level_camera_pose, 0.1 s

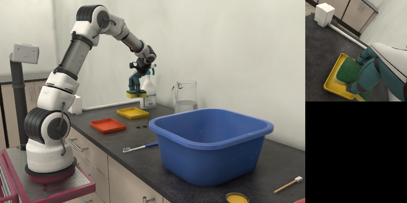R -98 306 1505, 0 100 0, -49 -1 87, 43, tips 16 12 125, 21 71 126, 4 69 126, -13 66 122. Camera 445, 0 23 97, 100 2 0
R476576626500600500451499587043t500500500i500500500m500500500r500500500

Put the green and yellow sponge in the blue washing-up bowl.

R482571615500600500458499591028t499508499i500496499m500497500r500497499
